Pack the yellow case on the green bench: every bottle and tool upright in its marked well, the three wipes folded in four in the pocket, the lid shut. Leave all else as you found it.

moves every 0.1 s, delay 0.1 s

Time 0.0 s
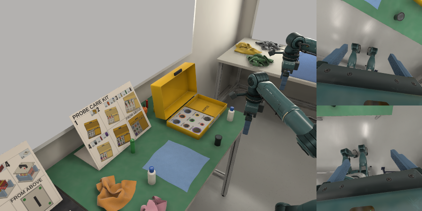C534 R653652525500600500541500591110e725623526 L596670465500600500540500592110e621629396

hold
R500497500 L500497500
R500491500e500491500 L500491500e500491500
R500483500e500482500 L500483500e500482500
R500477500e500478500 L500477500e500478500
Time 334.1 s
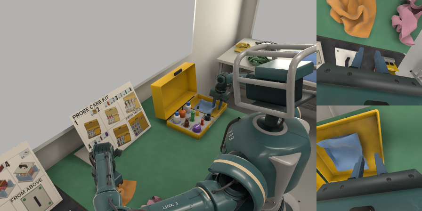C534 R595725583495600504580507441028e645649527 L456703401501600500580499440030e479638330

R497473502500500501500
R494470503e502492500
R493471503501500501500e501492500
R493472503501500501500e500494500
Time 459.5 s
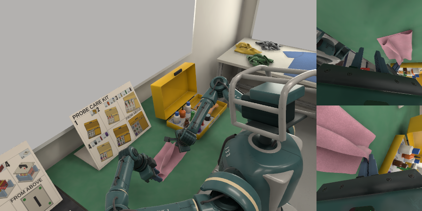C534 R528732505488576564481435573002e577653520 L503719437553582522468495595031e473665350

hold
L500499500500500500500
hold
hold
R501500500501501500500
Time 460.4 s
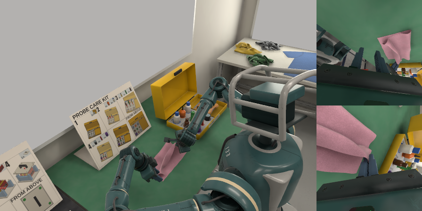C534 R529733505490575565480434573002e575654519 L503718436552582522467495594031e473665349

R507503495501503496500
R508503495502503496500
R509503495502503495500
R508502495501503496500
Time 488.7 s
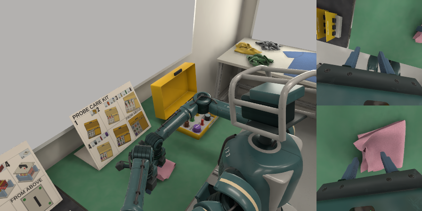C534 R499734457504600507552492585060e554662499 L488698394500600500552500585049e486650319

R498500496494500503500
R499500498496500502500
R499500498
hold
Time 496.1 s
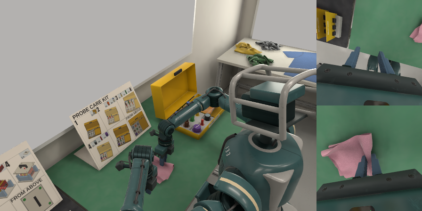C534 R507737473495600493555509583012e571665517 L488698394500600500552500585049e486649319

R499494499502500499500
R499494499
R499494499501500499500
R500495499501500499500
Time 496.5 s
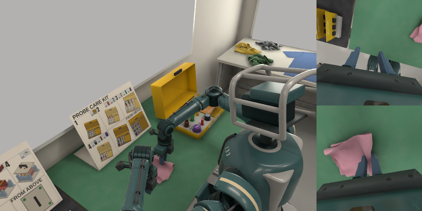C534 R507735473496600495555506583012e570664516 L488698394500600500552500585049e486649319

R500496500
R500498500
R500499500
R500499499501500500500
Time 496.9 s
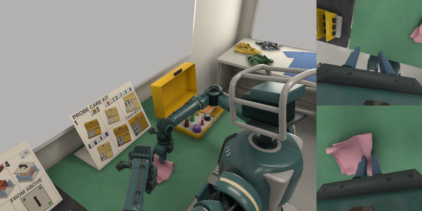C534 R507734473497600495555506583012e570663516 L488698394500600500552500585049e486649319

hold
R500500500
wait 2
R500499500
R499498499500500499500
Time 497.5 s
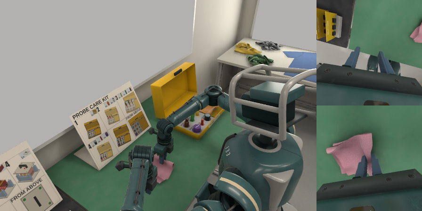C534 R507733473497600496555505583012e569663516 L488698394500600500552500585049e486649319

R499495498
R499492497
R499489497501500500500
R499487496502500499500
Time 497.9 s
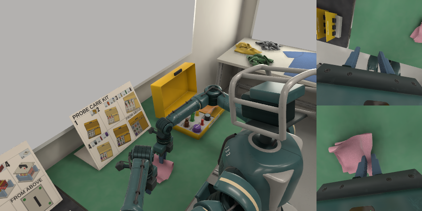C534 R506731472498600496555504583012e568661515 L488698394500600500552500585049e486649319

R498485495
R498485495501500499500
R499485496502500499500
R499484496
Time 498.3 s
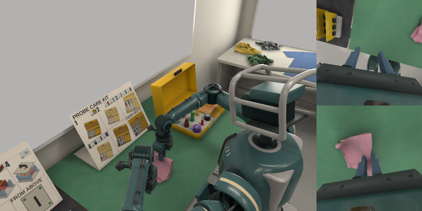C534 R506724470499600499555502583012e566658513 L488698394500600500552500585049e486649319

R499483496501500499500
R500482497501501499500
R501482499
R501480499500502500500e502487499
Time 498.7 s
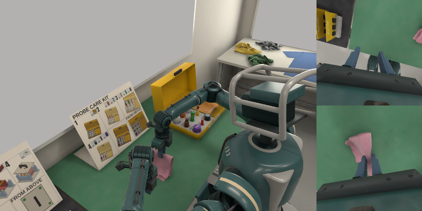C534 R505716468500600500556500583012e566654512 L488698394500600500552500585049e486649319

R502480500e504485500
R503480500500502500500e503488500
R502480500
R502482500500501500500
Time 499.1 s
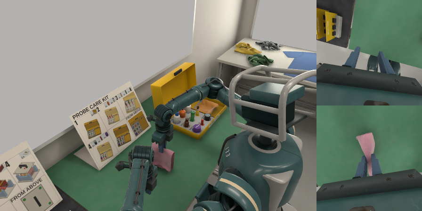C534 R506707468500600500558500582012e567648512 L488698394500600500552500585049e486649319

R502485501500501500500
R502488501500501500500
R501492500
R500496500
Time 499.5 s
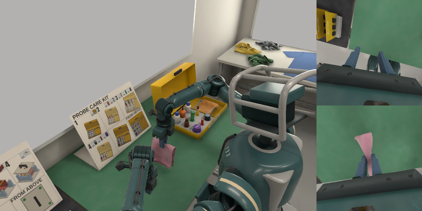C534 R507701469500600500559500581012e568646512 L488698394500600500552500585049e486649319

R500498500
hold
hold
hold
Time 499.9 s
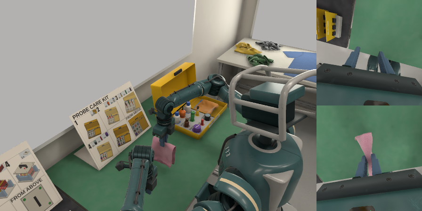C534 R507700469500600500559500581012e568646512 L488698394500600500552500585049e486649319

hold
hold
hold
hold
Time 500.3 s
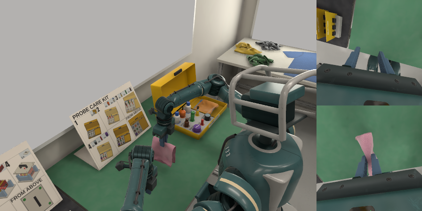C534 R507700469500600500559500581012e568646512 L488698394500600500552500585049e486649319

hold
hold
hold
hold
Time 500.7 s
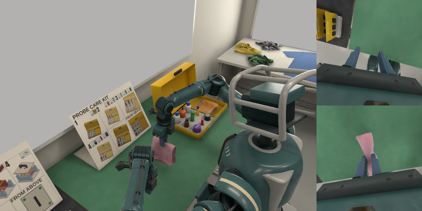C534 R507700469500600500559500581012e568646512 L488698394500600500552500585049e486649319

hold
hold
hold
hold
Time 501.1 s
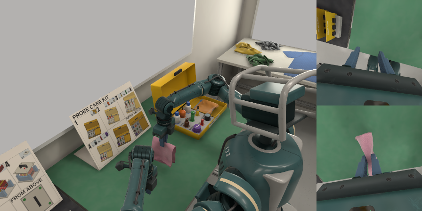C534 R507700469500600500559500581012e568646512 L488698394500600500552500585049e486649319

hold
hold
hold
hold
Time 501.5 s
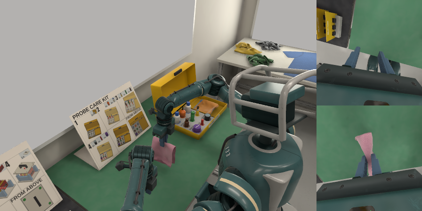C534 R507700469500600500559500581012e568646512 L488698394500600500552500585049e486649319

hold
R502498502500501500500
R504496504500502501500
R508492508501502501500
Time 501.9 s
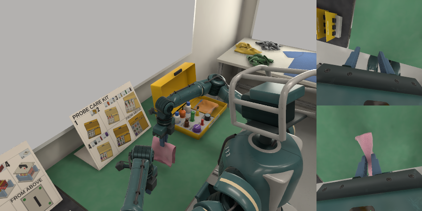C534 R508700469500600500560500580012e569645513 L488698394500600500552500585049e486649319

R511488512501503502500
R515485516501504502500
R519482520502505502500
R520480522502506503500
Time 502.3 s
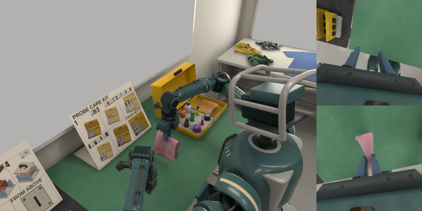C534 R513694475497600502564500577012e578642518 L488698394500600500552500585049e486649319

R521479522502506503500e530489513
R521480524502506503500e531490512
R521482526502507503500e532494512
R521484528502507503500e532497511
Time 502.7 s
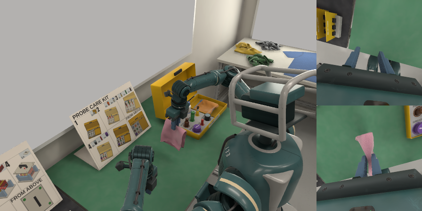C534 R523685485492599506571502570012e591639523 L488698394500600500552500585049e486649319

R520486529501508503500e533501511
R520489530500510504500e534503510
R519492531499513504500e534505509
R518494532499514504500e533506507
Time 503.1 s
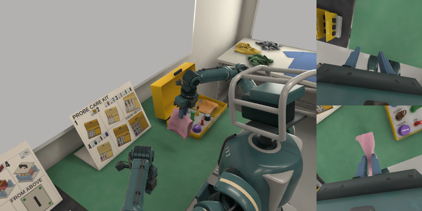C534 R532679499487599508580506560012e606640528 L488698394500600500552500585049e486649319

R517495533499514504500e531506505
R518497534498513504500
R517499534498513503500
R517500534499513503500
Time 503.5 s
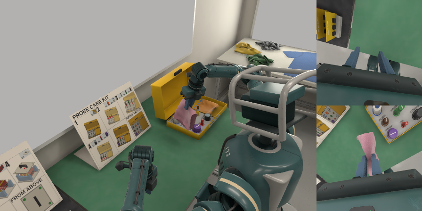C534 R540678513483598509590512542012e620643530 L488698394500600500552500585049e486649319

R516499534499513504500
R517498534499513504500
R517498534499513504500
R516499533498513504500
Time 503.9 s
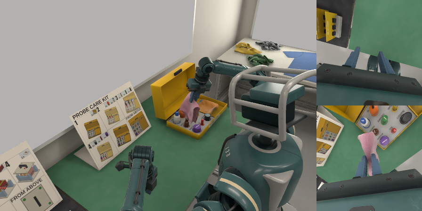C534 R548677528479597511596518522012e631648529 L489698394500600500552500585049e486649319

R516499534498514504500
R516499534499513504500
R516499534499513504500e517503496
R517499534499513503500
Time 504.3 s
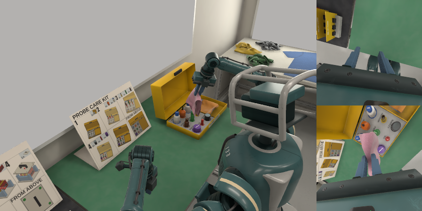C534 R555677544476596513597524502007e639651528 L488698394500600500552500585049e486649319

R517498534499513504495
R517498534499513504500
R517498535498514504500
R516499534498513504500
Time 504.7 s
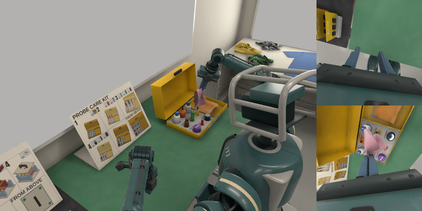C534 R563676559474595516594529481002e643653527 L488698394500600500552500585049e486649319

R516500534499513504500
R515501534499514504500
R514503534499514504500
R510505531499511503500
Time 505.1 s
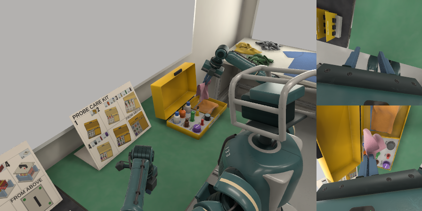C534 R571677574471594519586534462002e644654527 L488698394500600500552500585049e486649319

R507507526500509503500
R503509522500506502500
R502511519500504502500
R499512517500502502500
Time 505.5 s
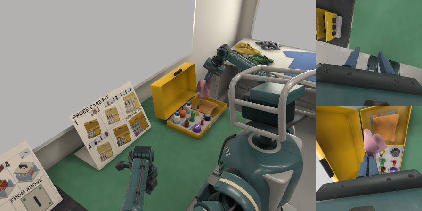C534 R574680585471593522579537451002e643655527 L488698394500600500552500585049e486649319

R498513516500502502500
R497513516500503502500
R497514515e496498500
R497514515500502501500
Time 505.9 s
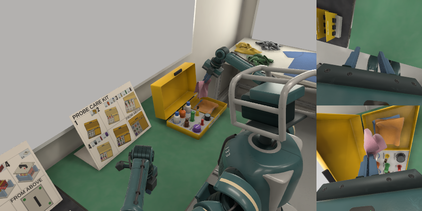C534 R573686592469592523576539448002e640655528 L488698394500600500552500585049e486649319

R497512514500502502500
R498511512500502502500
R498509509501502501500
R498506506
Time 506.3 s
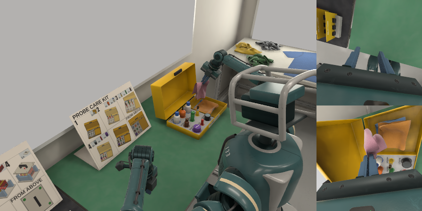C534 R572692598467592524574540446002e637656529 L488698394500600500552500585049e486649319

R499503504500501500500
hold
hold
hold
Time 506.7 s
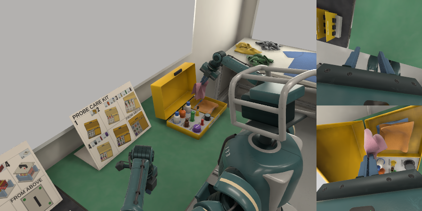C534 R572693599468591524574540446002e636656529 L488698394500600500552500585049e486649319

hold
hold
hold
hold
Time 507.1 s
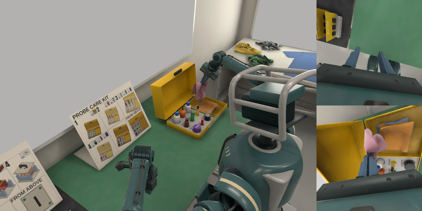C534 R572693599468591524574540446002e637656529 L488698394500600500552500585049e486649319

R500502500500500501500
R500503500
R500506499
R500508498
R500511498501500501500
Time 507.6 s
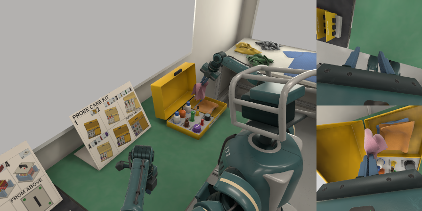C534 R572695599467591524573541446002e638657529 L488698394500600500552500585049e486649319

R500513499
R501514499500500501500
R501515498500500501500
R501514497501500502500
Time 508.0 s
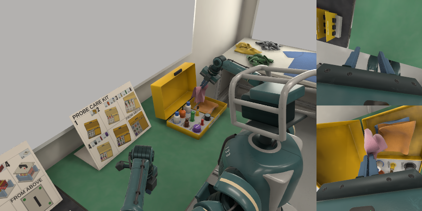C534 R572701599466591525573542446002e640659529 L488698394500600500552500585049e486649319

R503513496
R506511495501500501500
R508508494501500502500
R509506493
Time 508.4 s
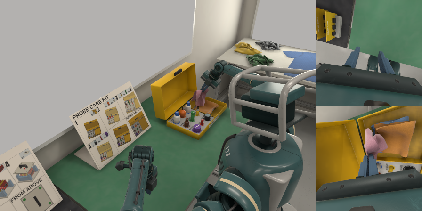C534 R574706597464589527572545447002e645661527 L488698394500600500552500585049e486649319

R509504492500500502500
R509504492501500501500
R509505493501500501500
R509506494
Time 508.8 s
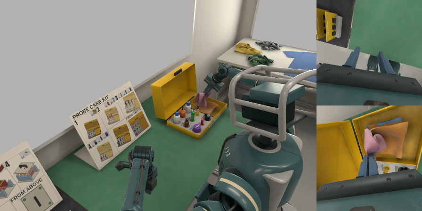C534 R578708593462588528571547448002e652662524 L488698394500600500552500585049e486649319

R509507494500500501500
R509507494501500502500
R509507493
R509507493
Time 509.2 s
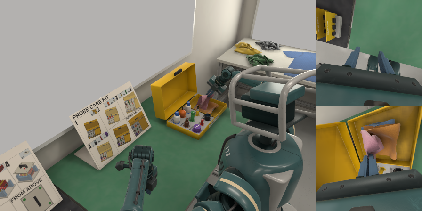C534 R582711591461587529570549448002e657663521 L488698394500600500552500585049e486649319

R509507494500500501500
R508508494
R508508494
R508509495
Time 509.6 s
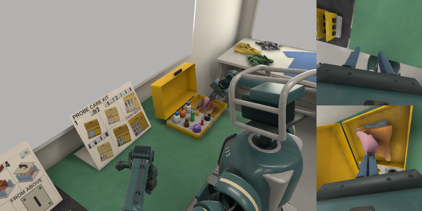C534 R586714588460587530570550449002e661663518 L489698394500600500552500585049e486649319

R507509495
R507509494
R508509494
R507509495
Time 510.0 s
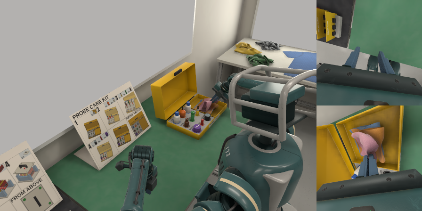C534 R589718585460587530570550449002e664664516 L488698394500600500552500585049e486649319

R506509496
R505509496
R506508496
R506508496
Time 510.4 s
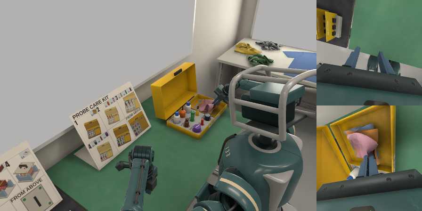C534 R592722583460587530570550449002e667664514 L488698394500600500552500585049e486649319

R505508496
R504507497
R503505498
R502504498
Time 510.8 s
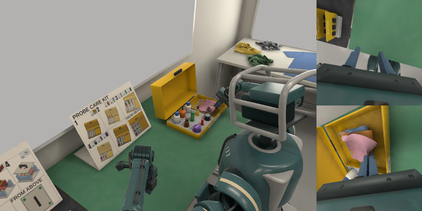C534 R594725582460587530570550449002e668664513 L488698394500600500552500585049e486649319

hold
R501501500
hold
R500500500
hold
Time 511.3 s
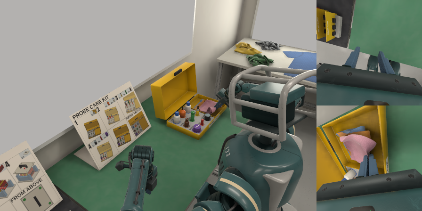C534 R594726581460587530570550449002e668664513 L488698394500600500552500585049e486649319

hold
R500500500500500499500
R501500500499500498510
R502501499496500496507
R502502499495500493510
R502502498494500490500
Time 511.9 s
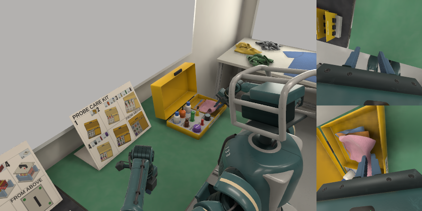C534 R595726581464590526572545447009e666664515 L489698394500600500552500585049e486649319

R503501498492500489511
R503501498491500488500
R503500498492500487500
R504496498493500489500
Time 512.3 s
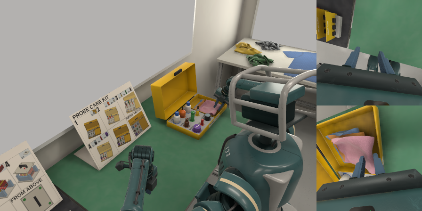C534 R596727580480597515578525443023e659664520 L488698394500600500552500585049e486649319

R503492498494500491500
R500488499496500494500
R496485501498500496500
R492483503
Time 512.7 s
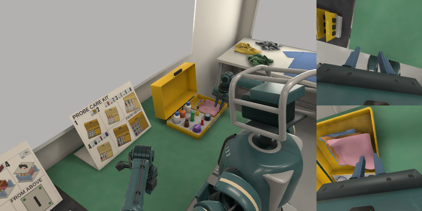C534 R597723579491599507580511441023e654663523 L488698394500600500552500585049e486649319

R490481504499500499500
R489481504499500499500
R490483503499500498500e487493506 Le500501500
R491486503
